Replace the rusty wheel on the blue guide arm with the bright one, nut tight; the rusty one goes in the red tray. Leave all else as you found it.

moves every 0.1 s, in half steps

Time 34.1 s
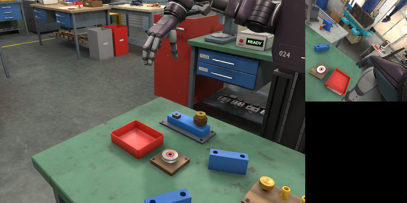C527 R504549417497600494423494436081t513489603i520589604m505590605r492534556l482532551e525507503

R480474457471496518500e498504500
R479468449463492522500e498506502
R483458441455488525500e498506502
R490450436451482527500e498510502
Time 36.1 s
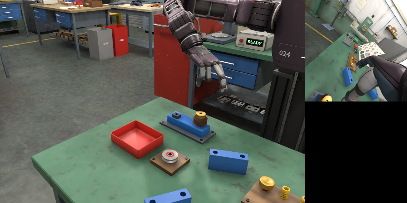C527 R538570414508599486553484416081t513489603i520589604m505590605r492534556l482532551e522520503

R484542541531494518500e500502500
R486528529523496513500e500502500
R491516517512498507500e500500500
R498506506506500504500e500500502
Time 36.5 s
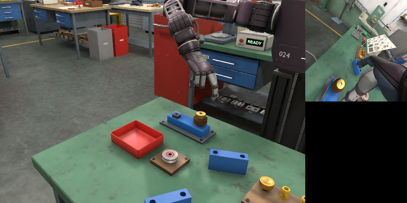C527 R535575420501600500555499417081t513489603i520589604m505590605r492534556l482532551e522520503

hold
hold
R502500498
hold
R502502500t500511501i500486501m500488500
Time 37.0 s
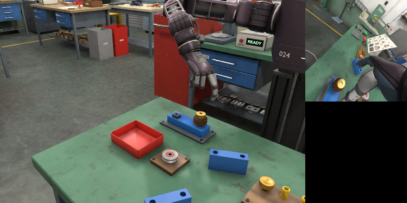C527 R535575420500600500555500416081t513490603i520588605m505589605r492534556l482532551e522520503

R502504500t500512501i500485501
R502508500t500514501i500488500m500488500
R502512500t500512500i500489500m500488500
R504518500t500511500i500495500m500488500
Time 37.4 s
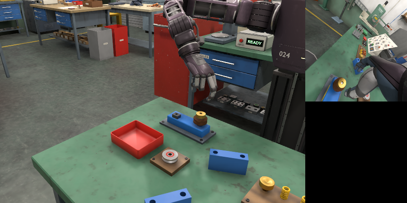C527 R535577420500600500555500416051t513507605i520570606m505572605r492534556l482532551e522521503

R504520500t500505500i500495500m500495500
R504520500t500504500i500497500m500496500
R504518498t500510499i500494500m500495499r500500499l500501499
R504520498t500502500i500498500m500498500r501500500
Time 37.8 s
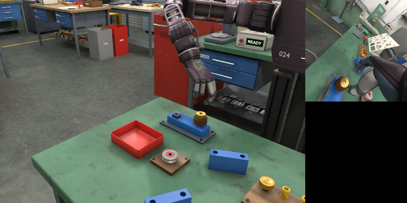C527 R536581420500600500555500416036t513516604i520564606m505565605r492534555l482533550e522523502

R502520500t501515497i499492498m500492498r500500499l500500499
R502520500t500497500i500502500m500501500r500500501l500500501
R502518500i500503500
R504516500
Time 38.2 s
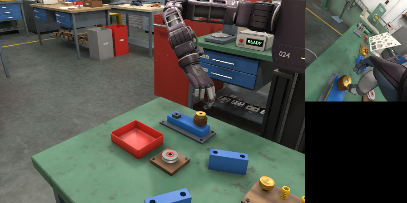C527 R536585420500600500555500416037t513515604i520565605m505565605r492534556l482533551e522524502

hold
R502504500l500500499
R502502498
R502502498
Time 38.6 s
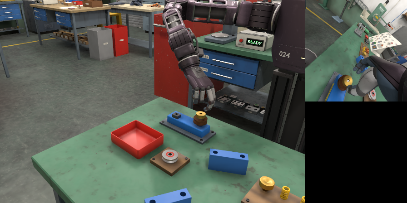C527 R536586420500600500555500416039t513514604i520566605m505565605r492534556l482533550e522525502

hold
R502500500
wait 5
R504498498
hold
hold
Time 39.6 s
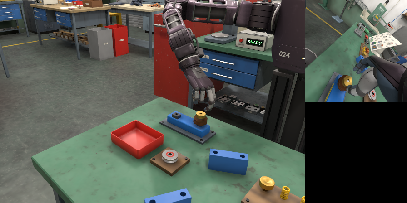C527 R536586420500600500555500416039t513513604i520566605m505565605r492534556l482533550e522525501

R504500500
hold
hold
R502504500
R502508500
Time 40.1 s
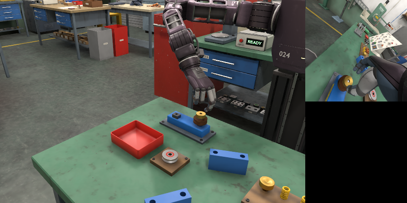C527 R536587420500600500555500416039t513513604i520566605m505565605r492534556l482533550e521525501

R500518500
R500526498
R500530498
R502528498t500505500i500495500m500495500
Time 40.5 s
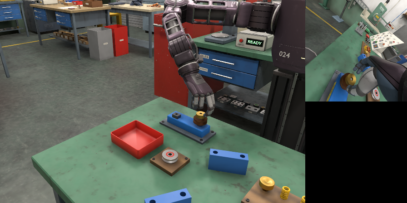C527 R536592420500600500555500416039t513514604i520565605m505565605r492534556l482533550e521527501

R502522500
R502514500t500505500
Rt500504500i500496500m500496500
R502502498t500504500i500496500m500496500
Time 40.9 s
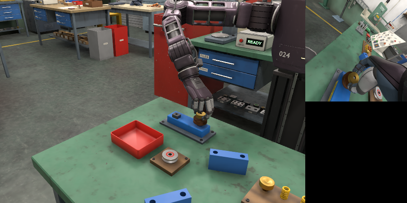C527 R536595420500600500555500416027t513519604i520559605m505559605r492534556l482533550e521529500

Rt500504500i500496500m500496500
Rt500499500i500496500m500501500
Rt500506498i500498499m500498499r500500499
Rt501519495i499493498m500492497r500500498l500500498
Rt502523493i499491497m500490496r500500497
Rm500491497l501500498
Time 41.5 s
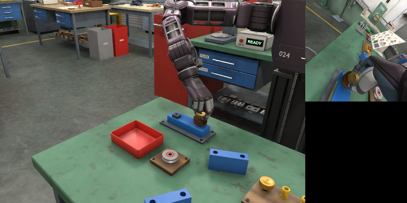C527 R536595420500600500555500416023t513522604i520557605m505557604r492534554l482533548e521529500

Rt502521493i499489497m499490497r500500498l501501498
Rt502522493r500500498
Ri498489497m500490496r500500498l500500498
Rt502523492m500490496r500500498l500500498
Rt502524491i498489497r500500498
R502500500500486500500t502525491i498488497m500489496r500500498l500500498
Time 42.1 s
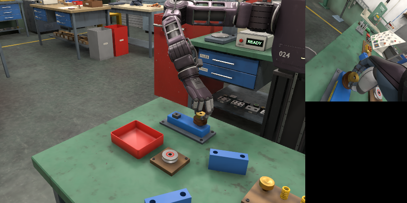C527 R536595420500600500555500416022t513522604i520557605m505556605r492534550l482534545e521529500

R502500500500460500500r500500498
R502500498500436500500t502525490i498487496r500501498l500501499
R504500500500424500500t500527489i499485495m500487495l500501499
R504500502500420500500t498529488i499484495
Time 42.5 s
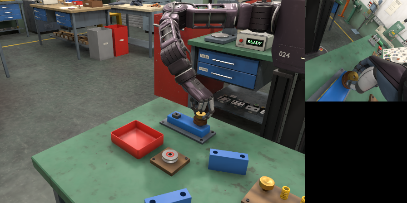C527 R536595420500600500585500447021t520523604i519558605m505555605r492534548l482535543e520532494

R504500502500418500500t495528489r499501499
R502498500500422500500t493527489e496494432
R502498500500430500500t490526489e498480436
R502498500500448502500t488526489m501487495r500501499
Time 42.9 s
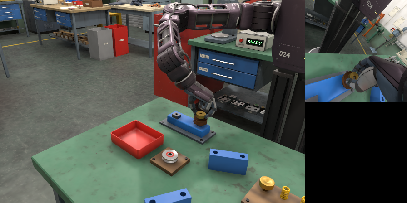C527 R536595420501600500600499495019t522525604i520557605m504555605r491535547l482535543e519531481

R502498500500472502500
Rt488526488m501487494
hold
Ri498488496m499484493
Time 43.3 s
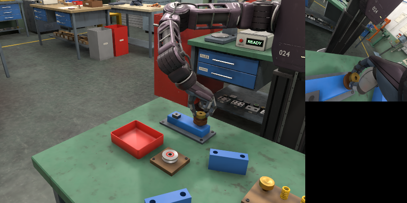C527 R536595421500600500600500503021t510523604i521554605m506558605r491536547l482535543e519530478

R504500494498498500500t499525490i498491497m499486494
R506500494498484500500t500522492i498493497m499487495
R506498494500468500500t500519494i498494498m500489496
R506498492500454502500t500518494i498495498
